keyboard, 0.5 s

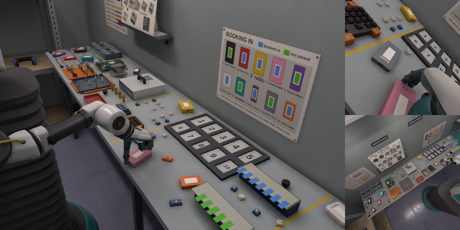R -119 610 803, 0 100 0, 65 0 76, 88, tips 15 -4 125, 24 99 126, 6 99 125, -10 40 63, -21 39 57. Base. Camera 634, 0 49 87, 100 -1 0

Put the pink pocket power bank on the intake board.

> d24 r61 s9 e4 x15 ring 0 0 -3 little -1 0 -2
